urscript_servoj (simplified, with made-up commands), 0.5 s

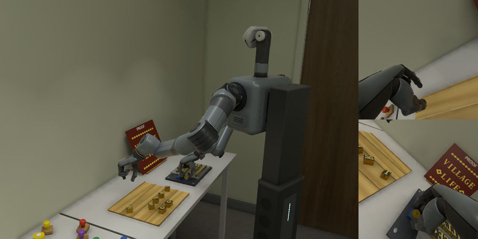R joints 60 13 -111 96 8 -63 102, 364 161 842, 2 0 -100, 86 50 2, 25, tips 16 26 123, 25 68 125, 6 67 123, -13 40 62. L joints -44 63 5 118 14 -45 73, 366 530 934, 3 1 -100, -79 -61 -3, 16, tips 16 -24 123, 25 -68 125, 6 -44 75, -13 -40 66. Torso joints 789. Base. Camera -853 1256 1613, 73 -62 -27, -64 -77 2
right: servoj([1.0401, 0.2251, -1.9363, 1.6682, 0.1312, -1.1012, 1.7872])
right: rq_move(188)
right: set_thumb([0.016, 0.026, 0.123])
right: set_index([0.025, 0.068, 0.125])
right: set_middle([0.006, 0.067, 0.123])
right: set_ring([-0.013, 0.040, 0.062])
left: servoj([-0.7703, 1.1001, 0.0815, 2.0623, 0.2476, -0.7908, 1.2742])
left: rq_move(213)
left: set_thumb([0.016, -0.024, 0.123])
left: set_index([0.025, -0.068, 0.125])
left: set_middle([0.006, -0.044, 0.075])
left: set_ring([-0.013, -0.040, 0.066])
set_torso([0.789])
set_base([0.000, 0.000, 0.0000])

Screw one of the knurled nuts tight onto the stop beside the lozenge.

right: servoj([1.3722, 0.2618, -2.1655, 1.5092, 0.1302, -0.0441, 1.2532])
right: rq_move(196)
right: set_thumb([0.017, 0.028, 0.123])
right: set_index([0.025, 0.065, 0.125])
right: set_middle([0.006, 0.065, 0.124])
right: set_ring([-0.013, 0.040, 0.066])
left: servoj([-0.7720, 1.1008, 0.0837, 2.0620, 0.2502, -0.7892, 1.2734])
left: rq_move(212)
left: set_index([0.025, -0.069, 0.125])
left: set_middle([0.006, -0.044, 0.074])
set_torso([0.788])
set_base([0.000, 0.000, -0.0004])
